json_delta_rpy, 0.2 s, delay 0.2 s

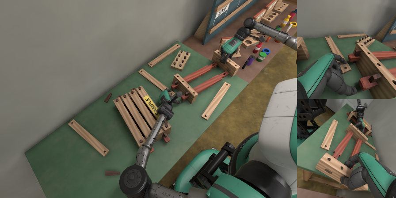R 461 -482 73, 0 -1 -100, 16 99 -1, 22, tips 15 27 124, 23 64 126, 6 65 125, -10 43 56, -22 41 51. L 526 -87 23, -12 -68 -72, -99 17 0, 54, tips 15 0 125, 16 -95 125, 6 -43 74, -10 -40 66, -21 -39 59. Base. Camera 227 330 828, 42 -32 -85, -68 -73 -6

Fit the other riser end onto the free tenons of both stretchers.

{"right": {"grip": 0.08}, "left": {"position": {"x": -0.6, "y": 0.0, "z": -2.2}}}
